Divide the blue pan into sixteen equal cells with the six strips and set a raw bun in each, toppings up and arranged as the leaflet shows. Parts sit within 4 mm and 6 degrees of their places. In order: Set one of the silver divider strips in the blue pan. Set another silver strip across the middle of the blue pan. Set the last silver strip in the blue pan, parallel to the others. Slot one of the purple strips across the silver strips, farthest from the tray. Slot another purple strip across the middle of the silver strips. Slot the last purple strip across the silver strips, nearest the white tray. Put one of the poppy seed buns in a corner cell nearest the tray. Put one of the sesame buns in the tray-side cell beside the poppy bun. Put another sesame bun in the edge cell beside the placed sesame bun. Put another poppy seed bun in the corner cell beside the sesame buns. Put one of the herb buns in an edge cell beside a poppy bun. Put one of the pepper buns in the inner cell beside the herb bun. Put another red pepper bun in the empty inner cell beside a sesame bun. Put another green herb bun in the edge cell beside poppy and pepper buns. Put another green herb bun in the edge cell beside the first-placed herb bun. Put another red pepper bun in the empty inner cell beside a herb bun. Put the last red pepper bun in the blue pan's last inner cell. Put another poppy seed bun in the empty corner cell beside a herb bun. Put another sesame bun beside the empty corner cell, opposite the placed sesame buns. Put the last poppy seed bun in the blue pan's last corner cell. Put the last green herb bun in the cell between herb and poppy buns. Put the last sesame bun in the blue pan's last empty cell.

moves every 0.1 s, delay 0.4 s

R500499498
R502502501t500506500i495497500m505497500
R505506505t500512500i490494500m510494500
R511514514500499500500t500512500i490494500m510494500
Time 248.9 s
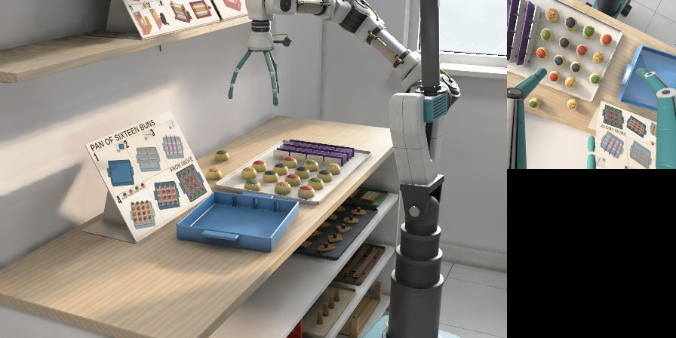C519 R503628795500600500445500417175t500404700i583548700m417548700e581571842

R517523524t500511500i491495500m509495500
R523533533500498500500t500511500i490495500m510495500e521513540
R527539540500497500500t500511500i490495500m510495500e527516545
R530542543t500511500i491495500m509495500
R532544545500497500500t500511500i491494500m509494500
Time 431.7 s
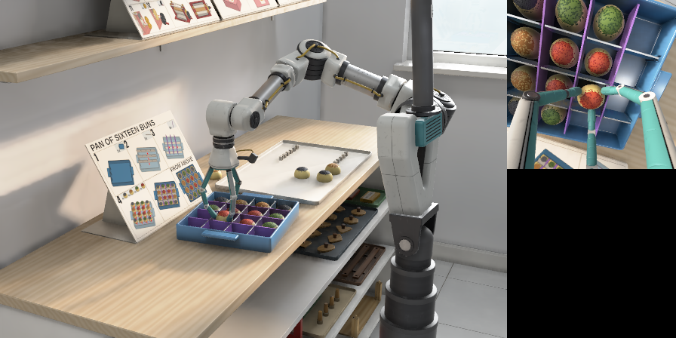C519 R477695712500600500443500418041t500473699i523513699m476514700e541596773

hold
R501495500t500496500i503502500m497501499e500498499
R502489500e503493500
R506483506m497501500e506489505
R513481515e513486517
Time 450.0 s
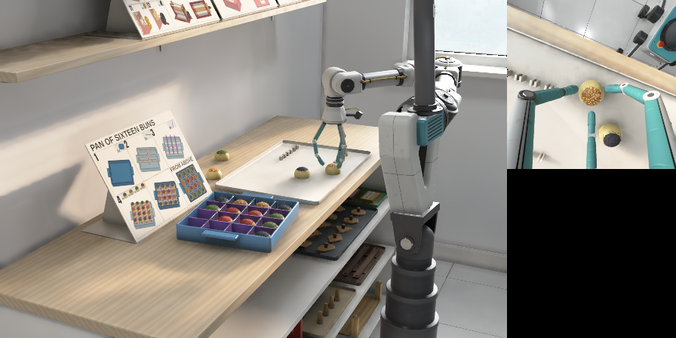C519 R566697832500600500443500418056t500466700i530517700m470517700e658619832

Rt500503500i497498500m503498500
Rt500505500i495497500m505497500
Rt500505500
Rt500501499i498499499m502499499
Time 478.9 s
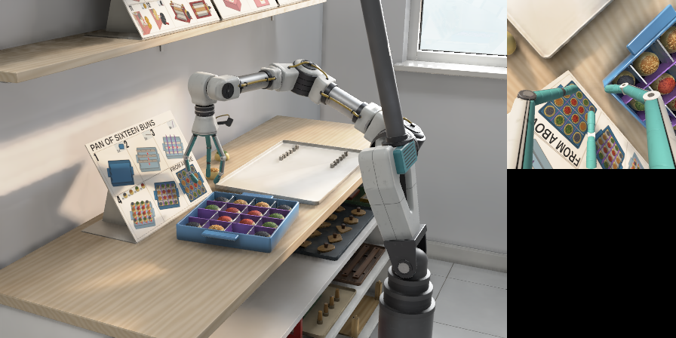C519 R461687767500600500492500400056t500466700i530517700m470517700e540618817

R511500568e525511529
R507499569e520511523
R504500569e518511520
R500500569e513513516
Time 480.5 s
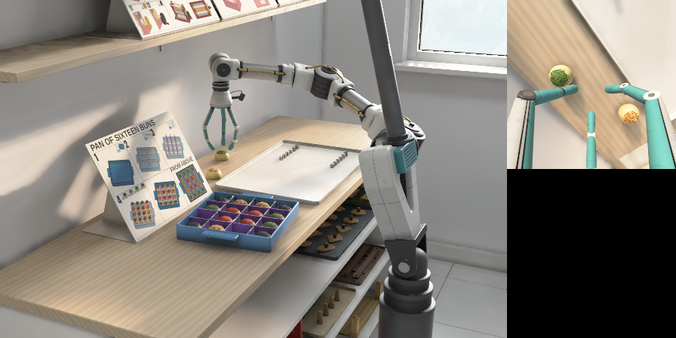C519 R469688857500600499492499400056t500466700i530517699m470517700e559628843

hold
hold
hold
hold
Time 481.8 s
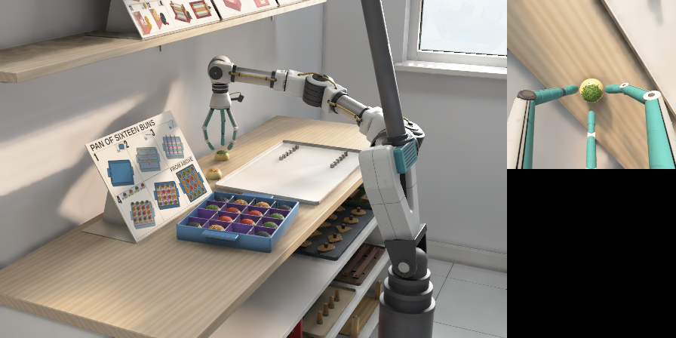C519 R468694874500600500492500400056t500466700i530517699m470517700e553634840

R501506498
Ri501500501
hold
Rt500503500i498499500m503499500
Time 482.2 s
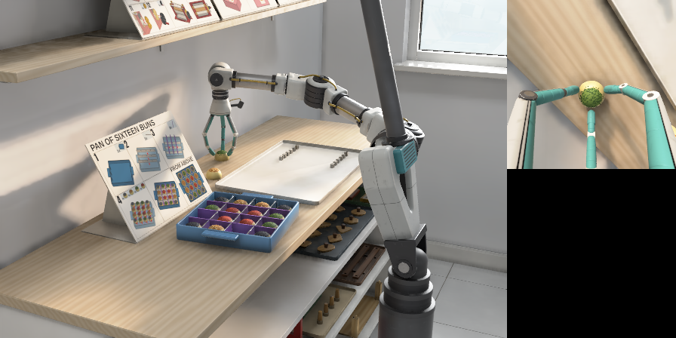C519 R467700874500600500492500400049t500469699i527516699m474515699e555636842

Rt500505500i495498500m505497500
Rt500505500i495498500
Rt500501500i499500500m505497500
Rt500504499i495497499m505497499
Rt500508498i491494497m510494497
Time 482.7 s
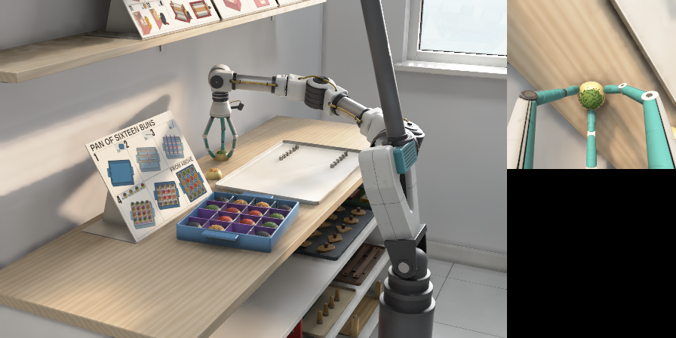C519 R467701874500600500492500400050t500469700i528516700m473515700e555637842

Rm509495497
Rt500507498
hold
hold
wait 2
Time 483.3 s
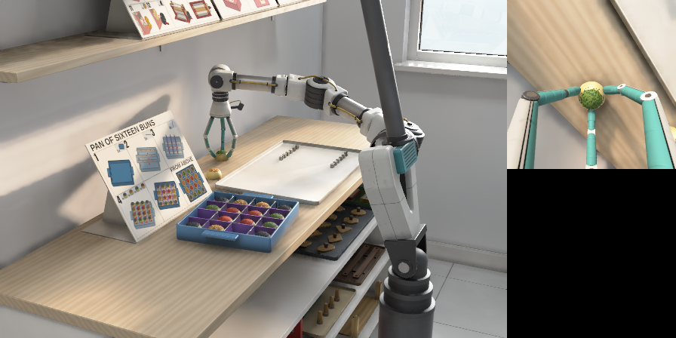C519 R467701874500600500492500400044t500472699i525515699m477513700e555637842

R502498498
hold
hold
hold
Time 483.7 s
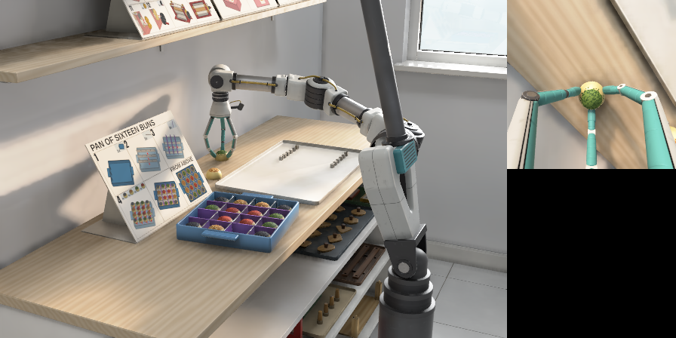C519 R467701874500600500492500400043t500473699i525514699m477514700e555637842

R501491499
R501483498
R501469496
R502459491
R503461479i492497498m508495497e499483493
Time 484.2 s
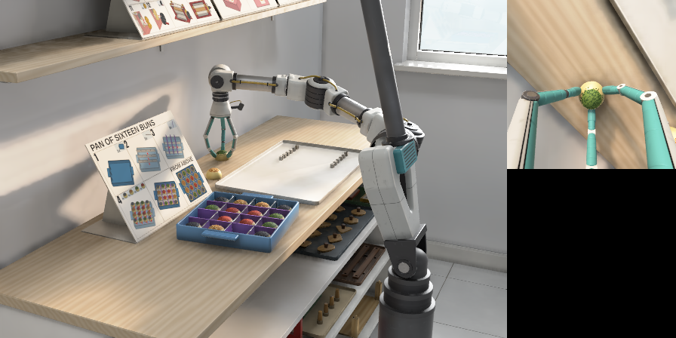C519 R468701874500600500492500400042t500473699i525514699m477514699e555637842

R504469465e508482499
R506482448
R506491435
R507497427
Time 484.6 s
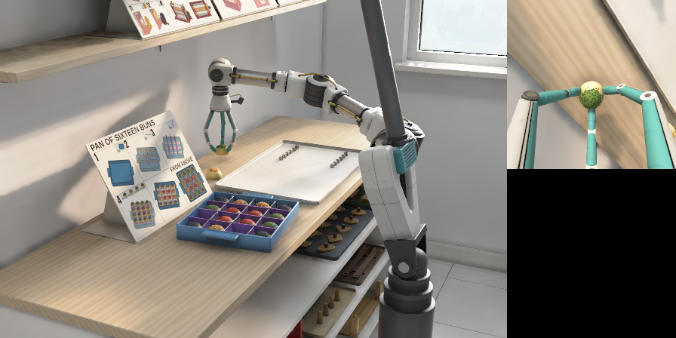C519 R468694873500600500492500400042t500473699i525514699m477513699e554634841

R507498424m506494498e509492503
R507499424
R507498424
R507500424
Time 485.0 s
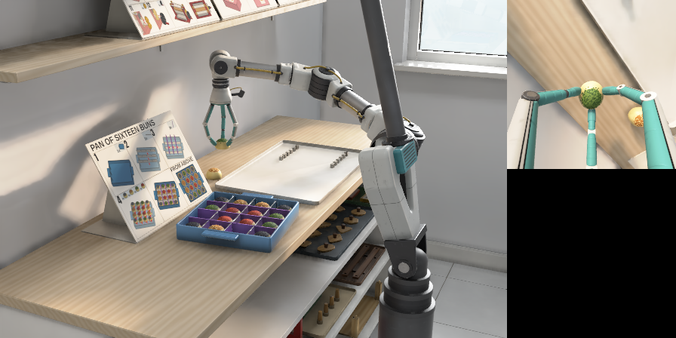C519 R469686860500600500492500400041t500473699i524514699m478513699e559628842

R506499425i495496499m507495498e492493491
R505499424e490490488
R505498424e486489484
R503499424e481490481
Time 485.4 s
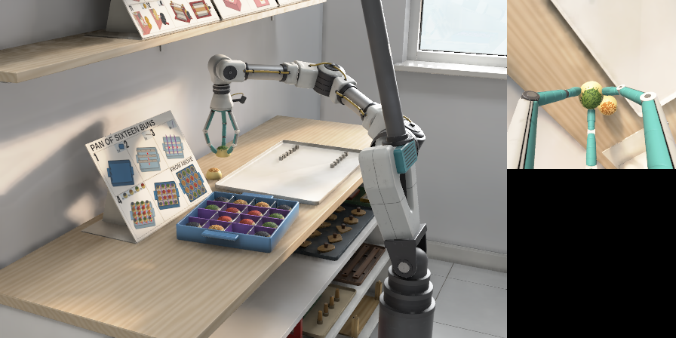C519 R470686835500600501492501400041t500473699i523514699m477513699e562625843

R500500424e477492477
R498499424e474492473
R496498424e474492469
R494498425
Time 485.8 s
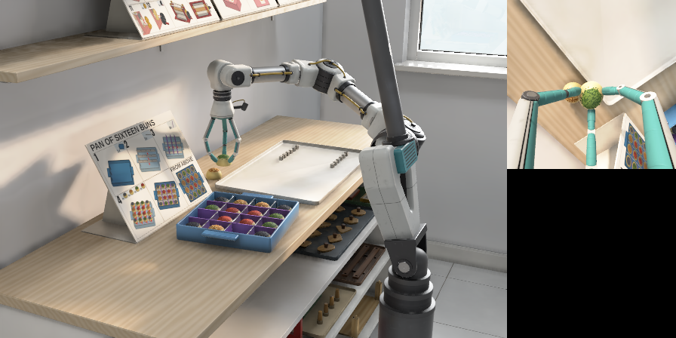C519 R472686811500600501492501400041t500473699i523514699m478513699e559621839

R492499425
R490499425e468497458
R490499425e469496454
R490499425e471496451
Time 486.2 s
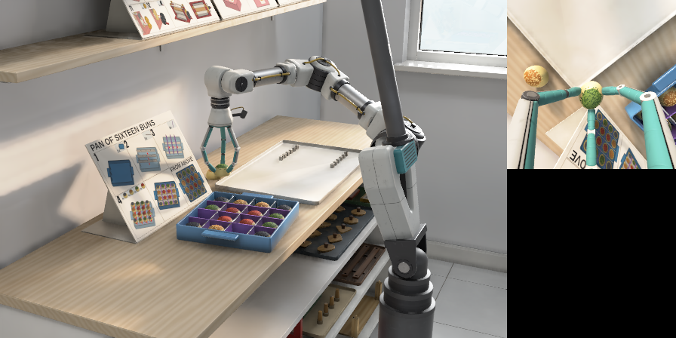C519 R471686787500600500492500400041t500473699i523514699m478513699e552618831

R489500425i495495499e472500449
R489499425e472502446
R489499426e475503444
R490498429e478504444
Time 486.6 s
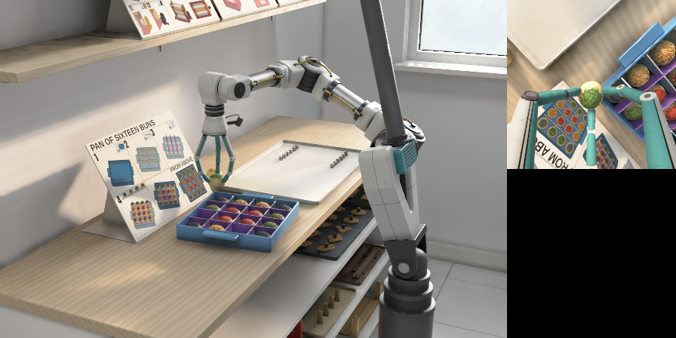C519 R468686763500600500492500400041t500473699i523514699m478513699e542615817

R491500435e481507447
R492500449e486507457
R495500464e491505469
R498498480
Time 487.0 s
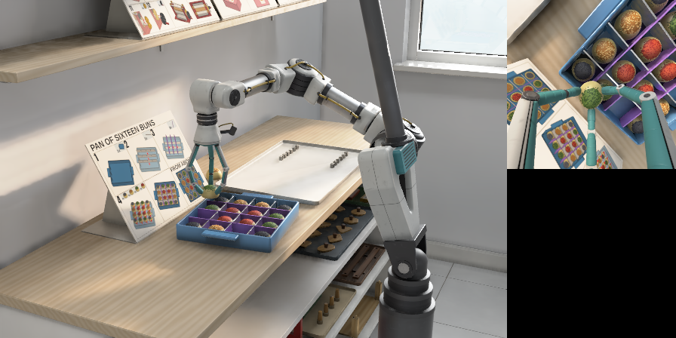C519 R464686739500600500492500400040t500473699i524513699m478513699e533615799

hold
hold
hold
R501499499
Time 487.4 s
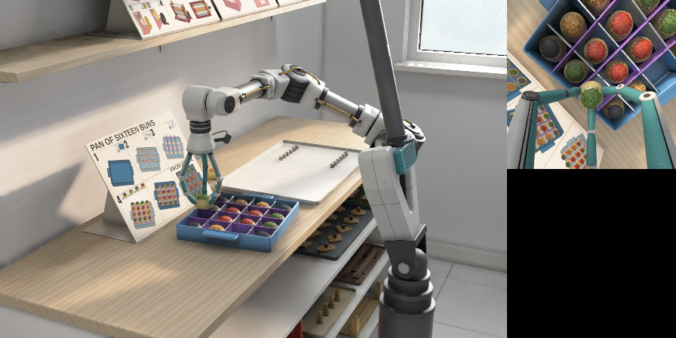C519 R461687721501600500492500400040t500473699i524513699m478513699e528616784

hold
hold
hold
R501499500i494496498m506494498
R501500500
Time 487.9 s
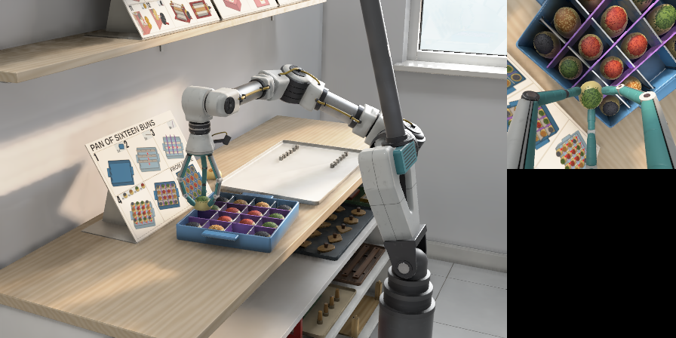C519 R461687718500600500492500400040t500473699i524513699m478513699e528616782

hold
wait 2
R500501499
R500505498
R499510497
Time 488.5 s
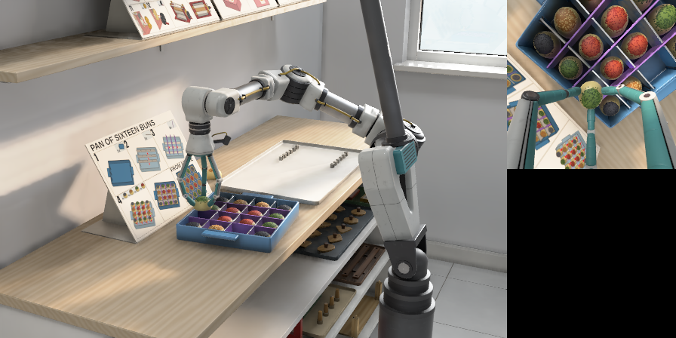C519 R461687719500600500492500400040t500473699i523513699m478512699e527616782

R499514497
R499516497
R500515498
R500513499
R500510499t500504499i496497499m504496499
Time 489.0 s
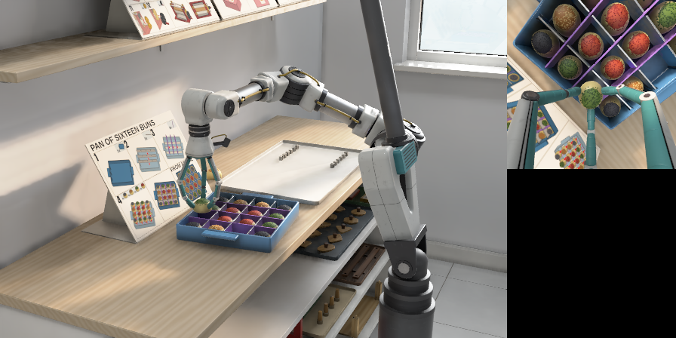C519 R460689718500600500492500400040t500473699i523513699m477512699e527617782

R500505500t500501500i499499500m502499500
R501500499t500499500i501500500m499500500
Rt500499500i501501500m499501500
R501497499t500498500i502501500m498501500
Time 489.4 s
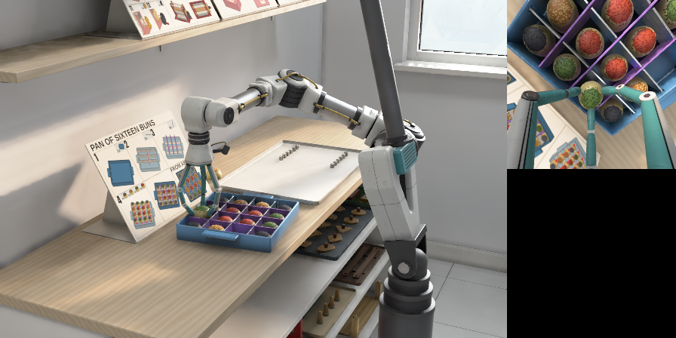C519 R460694718500600500492500400040t500473699i523513699m477512699e526620782

Rt500497500i503502500m496503500
Ri503502500m496503500
hold
Rm497502500
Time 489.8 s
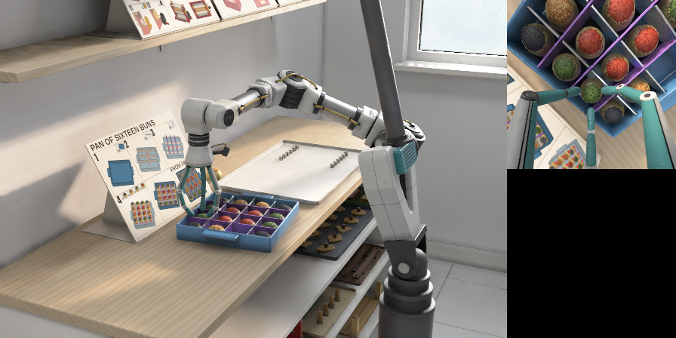C519 R460695718500600500492500400042t500472699i524513699m477513699e526620783

R501496500t500497501i502502501m495503501
R501490501m494503501
R502484507i502501500m494503501e504492503
R505480518t500499500
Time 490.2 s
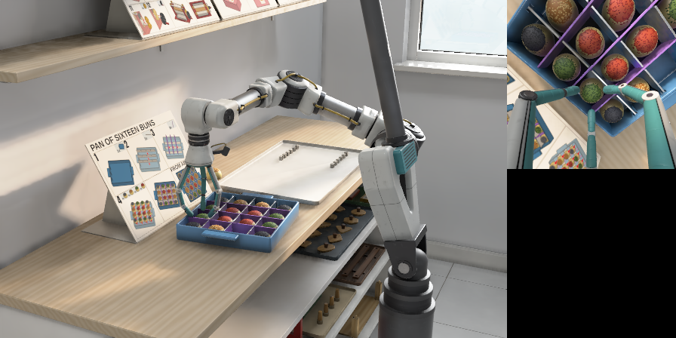C519 R460695718500600500492500400049t500469699i527515699m474515699e526620783

R509481534m501500500
R512488550m502499500
R514494562e519495554
R515497568e522497557
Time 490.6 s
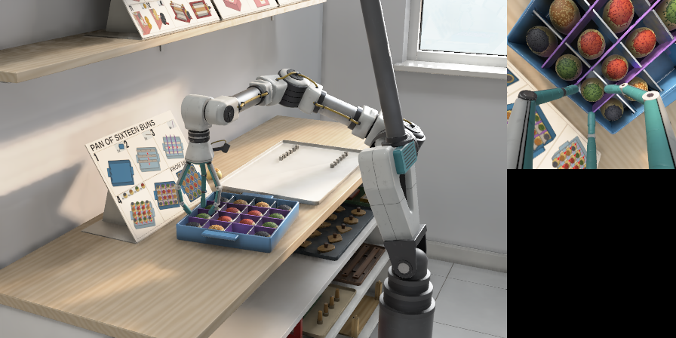C519 R460692719500600500492500400057t500466700i529517700m469518700e526619783

R517498570e525497556
R517498570e526502555
R517499570e527503552
R517498570e529504549
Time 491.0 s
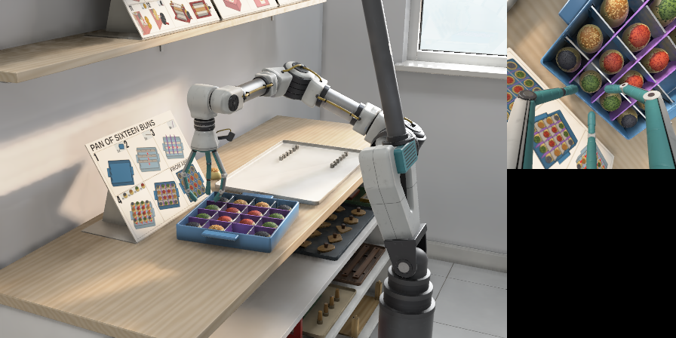C519 R463688735500600500492500400056t500466700i530517699m470518700e531616795

R517499570
R516500570
R514499570e531510541
R512498569e530509536
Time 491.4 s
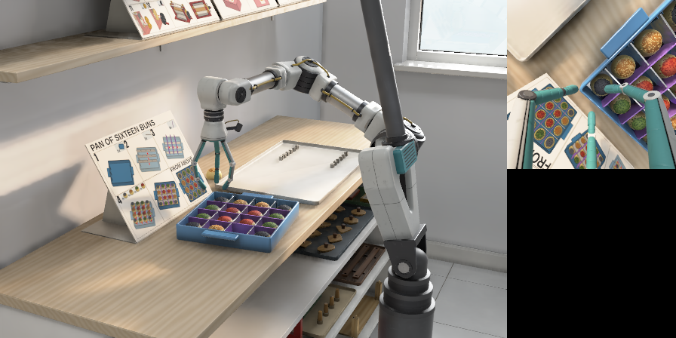C519 R469688758499600499492499400056t500466700i530517699m470518700e540615814

R507498570e526510531
R500499570e521512526
R491499569e512513517
R482499567e502514509
